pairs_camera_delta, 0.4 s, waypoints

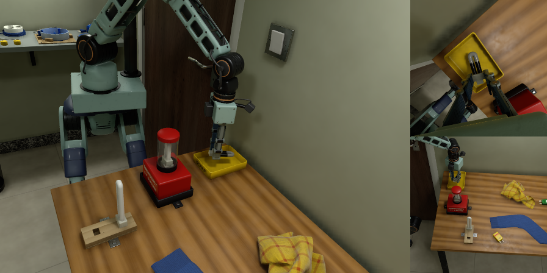R 33 43 942, -11 84 53, 17 54 -83, 31. Camera 597, 11 -84 -53

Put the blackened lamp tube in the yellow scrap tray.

position x=-1 y=+7 z=+7 rotation rx=+0.0 ry=+0.0 rz=-0.1 grip=-31
